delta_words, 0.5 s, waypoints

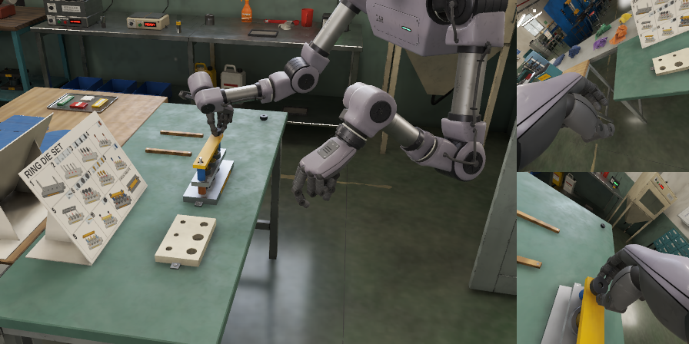R -132 717 1598, 0 100 1, 48 -1 87, 22, tips 8 28 123, 22 67 125, 5 63 124, -12 42 56, -28 40 51. L 129 555 903, 1 100 0, 94 0 35, 36, tips 15 -21 124, 23 -72 125, 5 -72 126, -11 -40 66, -27 -37 59. Base. Camera 869, 1 48 88, 100 -2 0

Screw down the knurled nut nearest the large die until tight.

R left 5 up 1 away 1 ccw 30 open 3t499498500i500502500m500501500r500500501l500500500 L left 1 tipaway 0 open 1t500500500i500501500m500500500r500500500l500500500 B500500500
